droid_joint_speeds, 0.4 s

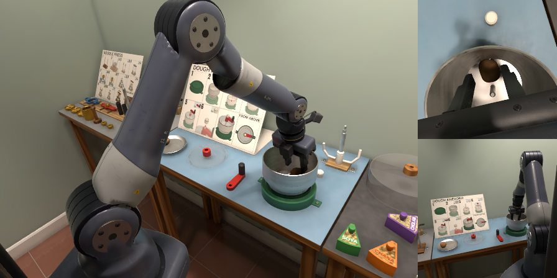R joints 39 44 83 3 39 -10, 481 -335 868, 21 -13 -97, -52 -85 0, 44. Torso joints 474. Base. Camera -202 -328 1390, 79 30 -53, 29 -95 -11

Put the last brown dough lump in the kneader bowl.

[-0.11, -0.37, 0.08, 0.23, 0.28, -0.58, 0.60, 0.000, 0.000, 0.000, 0.000]
